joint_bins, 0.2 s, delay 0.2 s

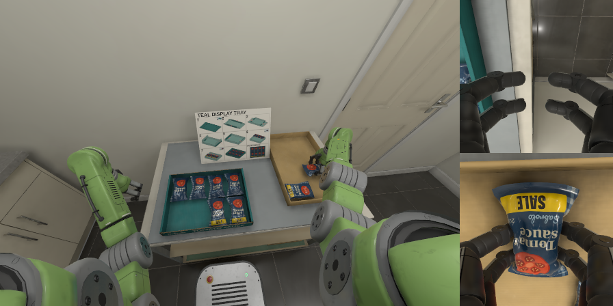R joints 36 45 21 19 148 103 -69, 559 -544 36, 0 0 -100, -100 -2 0, 37, tips 19 -27 145, 18 26 145, -18 26 145, -18 -24 145. L joints 29 -14 70 63 105 165 -14, 435 393 135, 0 0 -100, 0 100 0, 24, tips 19 20 131, 18 -20 131, -18 -20 131, -18 19 130. Torso joints 766. Base. Camera 111 -8 759, 65 -6 -76, -9 -100 0

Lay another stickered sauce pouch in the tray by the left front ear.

124 103 165 135 114 156 124 56 128 127 129 128 129 128 128 131 129 128 126 129 128 128 128 128 128 128 128 48 128 128 128 128 128 128 128 128 128 128 128 128 128 128 128 128
